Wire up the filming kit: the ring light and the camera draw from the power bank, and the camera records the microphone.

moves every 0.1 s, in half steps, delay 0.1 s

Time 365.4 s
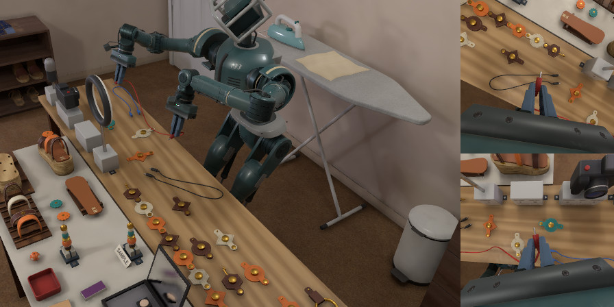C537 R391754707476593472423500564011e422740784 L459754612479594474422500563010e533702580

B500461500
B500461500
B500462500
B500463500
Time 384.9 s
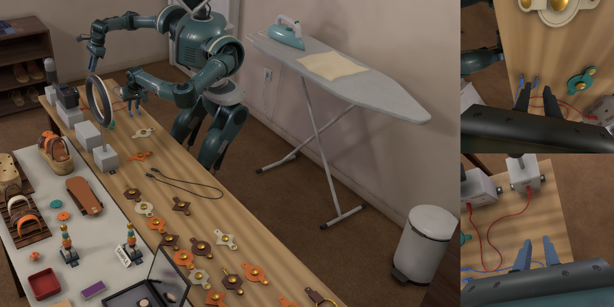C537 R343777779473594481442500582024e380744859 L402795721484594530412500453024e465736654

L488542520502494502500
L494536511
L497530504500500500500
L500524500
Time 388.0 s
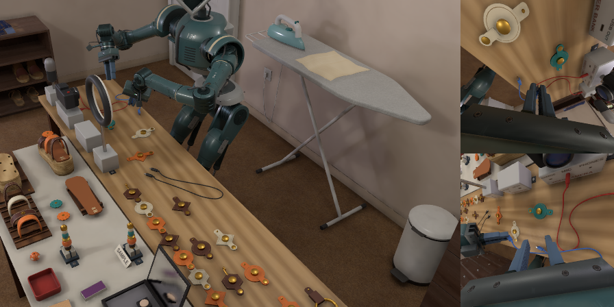C537 R380765735517581444433552553032e373761831 L403780707465583542408462499007e487734645

R568474418478486479500 L509470467499530524500
R568476418478484479500 L509470465498530522500e534494495
R567480420478484479500 L509470465498530522500
R557494430483490484500 L508470469500526520500
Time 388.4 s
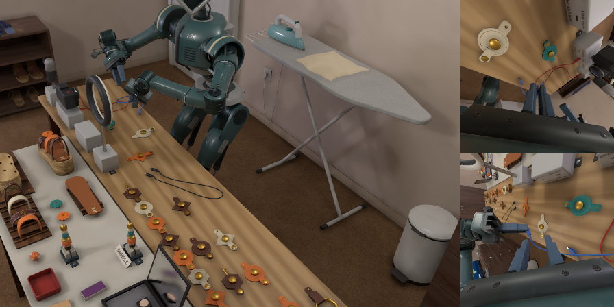C537 R395759717537566435438570535032e374767815 L405773699460577550418446518007e496734643

R542514443491496494500 L507476475498522518500
R529524457 L505486485498516512500
R521524468
R512518480 L500498500
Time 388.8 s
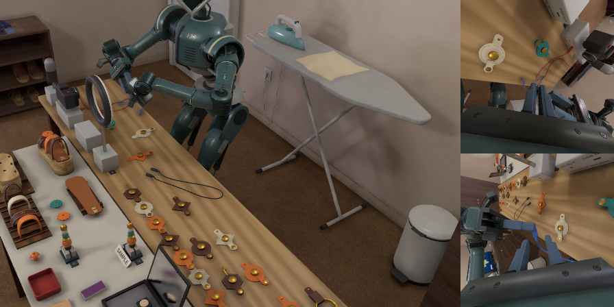C537 R406761704545558432441577526032e378772804 L407768694459572556430436532007e501734642

R506508493
hold
L500500500
R500500500
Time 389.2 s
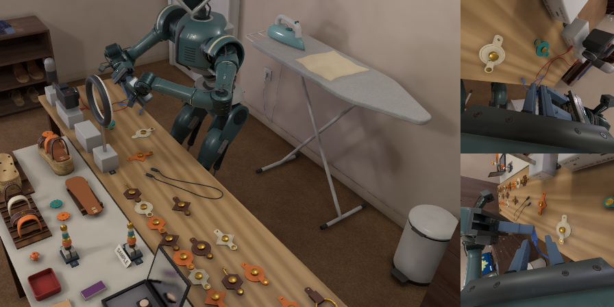C537 R407763702544558431441577526032e379773803 L407768693460572556430436532007e501734642

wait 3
R509502496
R517504489498498500500
R517506487
R511510486
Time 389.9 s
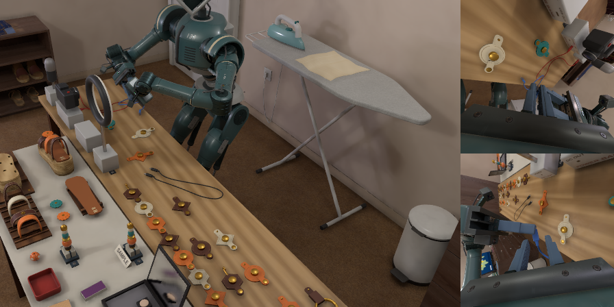C537 R410763700545557431441577525032e380773801 L407768693460572556430436532007e501734642

R509510487
R508510489
R506508493
hold
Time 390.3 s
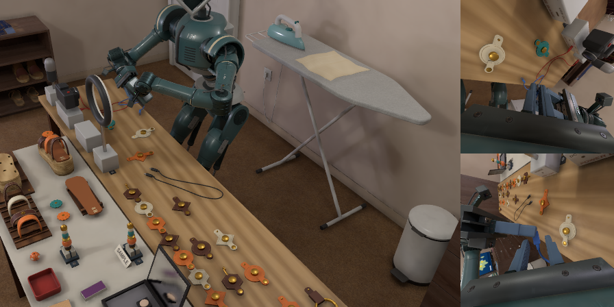C537 R412766698545557431441577525032e381774800 L407768693460572556430436532007e501734642

hold
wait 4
R500498500500500500469
hold
R500500500
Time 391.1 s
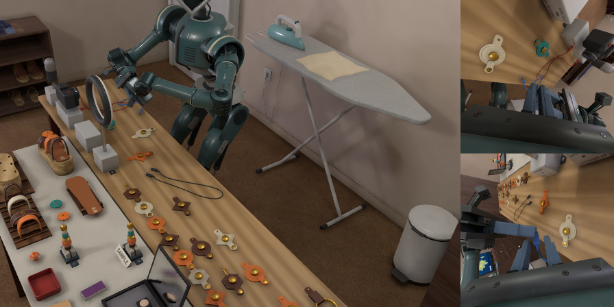C537 R412766698545557431441577525023e381774799 L407768693460572556430436532007e501734642

hold
hold
hold
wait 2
L500500500502500500517
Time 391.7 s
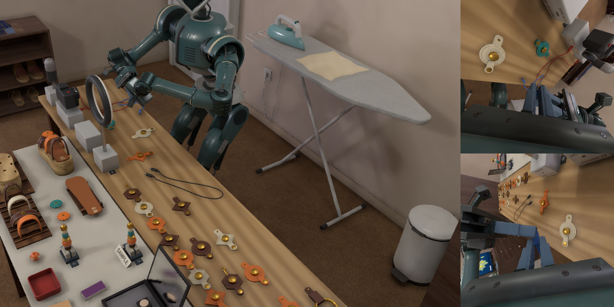C537 R412766698545557431441577525012e381774799 L407768693460572556430436532007e501734642

hold
hold
hold
R495498503502502502500 L504492491
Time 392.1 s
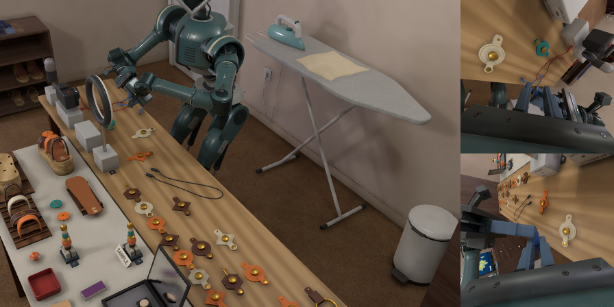C537 R412766698545557431441577525012e381774799 L407768693459572556430436532024e501734643

R489498512507506506500 L509478475
R476498516512510513500 L514468460496500499500
R457496512516514520500 L520470451491498496500
R445496509519518524500 L520486453483496492500
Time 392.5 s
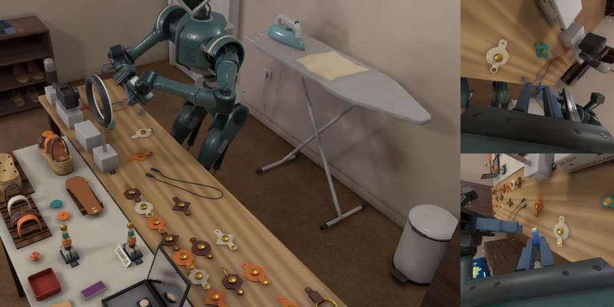C537 R408765700537564433438571533012e379772800 L409763687460573555430437533024e504733642

R441498508521518525500 L518508463473492490500
R441500508521518525500 L516522473470492488500
R441502508523520525500 L516526473468492487500
R443504509521520525500 L516526473468492487500
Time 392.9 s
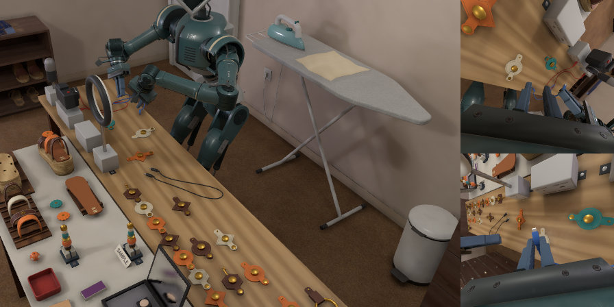C537 R395765701514579441432551553012e374763797 L413765679464585537423450540024e506729642

R443506511521518525500 L518524473468490487500
R442510513521518525500 L518522473468490487500e492480498
R443512511521518525500 L516522473468492487500
R443516511521518525500 L516522471468492487500
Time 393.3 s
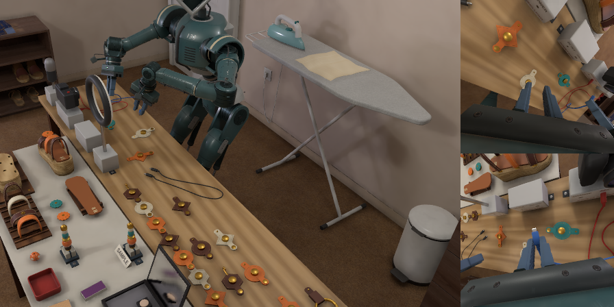C537 R382768704490588455433528569012e371756793 L417770673471595512416469545024e504725642

R442518513521518525500 L518522471470492488500
R449516512520516522500 L518520473470490488500
R459512510516514520500 L518520473468490487500
R472508507512510513500 L515518475472492488500
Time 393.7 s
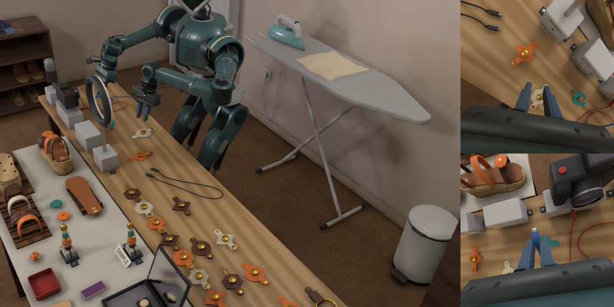C537 R370771706469591471440505580012e370751790 L421775667480597487411488544024e500724642

L512514480477494491500
L509508486485496495500
L503504495493498496500
hold
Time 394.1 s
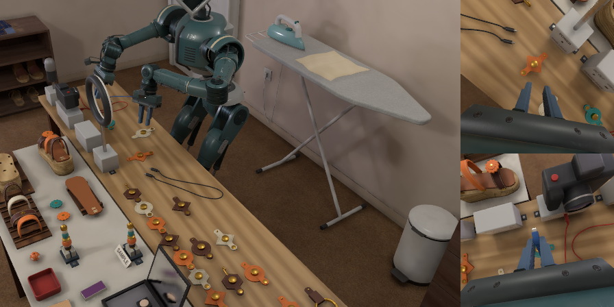C537 R368772706464590475443500582012e370749788 L424777663487595472409500541024e497723642

L500500500
hold
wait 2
R487514505
R475530511
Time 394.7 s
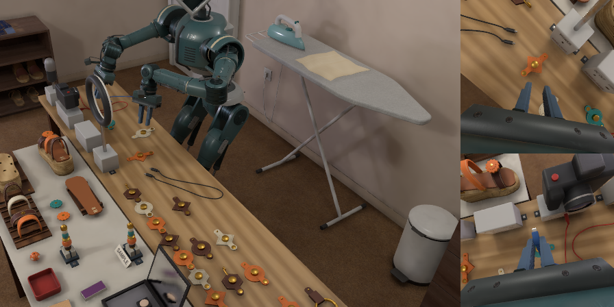C537 R368772706465590475443500582012e370749788 L424778663487595472409500541024e496723642

R468544516e495512534
R466552517500500502500
R473558513
R484558509
